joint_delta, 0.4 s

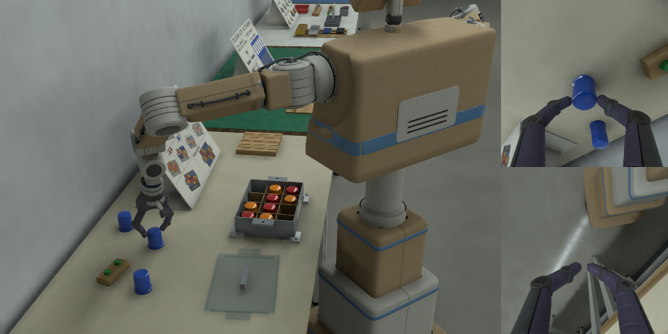R joints 89 54 -122 129 -63 -20 82, 249 -321 96, 0 1 -100, 21 98 1, 8, tips 0 -13 146, 0 12 146. L joints 82 78 -122 90 -38 -5 15, 320 553 55, 21 1 -98, -6 100 0, 38, tips 0 27 146, 0 -27 146. Torso joints 596. Base. Camera -983 955 933, 78 -43 -46, -50 -86 -4

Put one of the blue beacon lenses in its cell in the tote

R500500500500500500500501i500500500 L546535528538426492496485t500498499i500502500 B500500500
